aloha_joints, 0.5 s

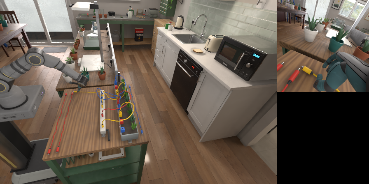R joints -7 51 3 90 -130 -59 83, 430 194 833, -40 7 -91, 18 98 0, 12, tips 15 22 90, 14 57 92, 5 37 63. Torso joints 563. Base. Camera 665 -833 1595, 22 75 -63, 97 -24 6
[-0.131, 0.895, 0.046, 1.576, -2.276, -1.022, 1.454, 0.15, 0.015, 0.022, 0.090, 0.014, 0.057, 0.092, 0.005, 0.037, 0.063, 0.563, 0.000, 0.000, 0.000]

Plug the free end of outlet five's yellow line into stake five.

[-0.126, 0.875, 0.072, 1.709, -2.211, -0.921, 1.377, 0.15, 0.015, 0.022, 0.091, 0.014, 0.058, 0.092, 0.005, 0.037, 0.063, 0.563, 0.000, 0.000, 0.000]
